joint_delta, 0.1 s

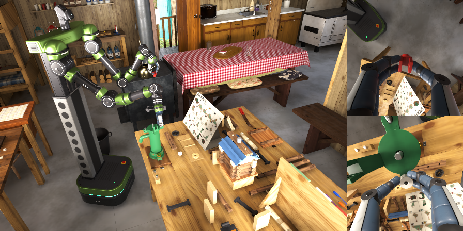R joints -1 44 67 -37 -94 -118, 728 -282 279, 0 0 -100, -35 94 0, 17, tips 0 -18 145, 12 13 145, -12 20 147. L joints 14 23 124 -23 -110 -161, 520 370 372, 0 1 -100, 67 74 1, 18, tips 0 18 144, 12 -17 145, -12 -17 145. Torso joints 719. Base. Camera 1133 -1572 1190, -20 82 -54, 98 19 -7

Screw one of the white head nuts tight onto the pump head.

R496526453475462589485t500514494i500496498m500486495 L500501497501501500485t500477490i500520491m500523489 B500500500
